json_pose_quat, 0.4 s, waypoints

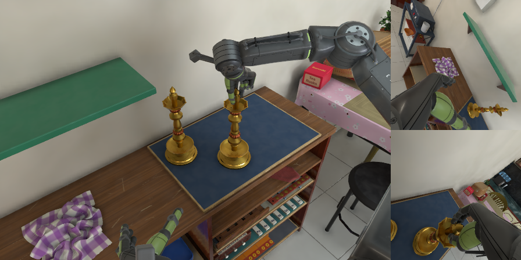R 568 -177 285, -1 0 -100, 27 -96 0, 23, tips 15 28 124, 24 65 125, 6 66 125, -10 41 56, -22 41 51. L 408 303 331, 61 -76 -24, -64 -65 41, 96, tips 15 12 123, 21 -106 124, 4 -106 125, -13 -107 122, -28 -104 102. Base. Camera 110 454 841, 54 -52 -66, -73 -68 -6
{"right": {"position": [0.568, -0.177, 0.285], "rotation": [0.000, 0.991, 0.137, -0.003], "gripper": 0.023, "thumb": [0.015, 0.028, 0.124], "index": [0.024, 0.065, 0.125], "middle": [0.006, 0.066, 0.125], "ring": [-0.010, 0.041, 0.056], "little": [-0.022, 0.041, 0.051]}, "left": {"position": [0.408, 0.303, 0.331], "rotation": [0.382, 0.766, -0.178, 0.486], "gripper": 0.096, "thumb": [0.015, 0.012, 0.123], "index": [0.021, -0.106, 0.124], "middle": [0.004, -0.106, 0.125], "ring": [-0.013, -0.107, 0.122], "little": [-0.028, -0.104, 0.102]}, "base": [0.000, 0.000, 0.000]}

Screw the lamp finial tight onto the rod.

{"right": {"position": [0.565, -0.178, 0.286], "rotation": [0.001, 0.849, 0.528, -0.001], "gripper": 0.026, "thumb": [0.015, 0.026, 0.124], "index": [0.024, 0.066, 0.125], "middle": [0.006, 0.068, 0.125], "ring": [-0.010, 0.041, 0.059], "little": [-0.022, 0.040, 0.053]}, "left": {"position": [0.408, 0.302, 0.332], "rotation": [0.381, 0.766, -0.178, 0.486]}}
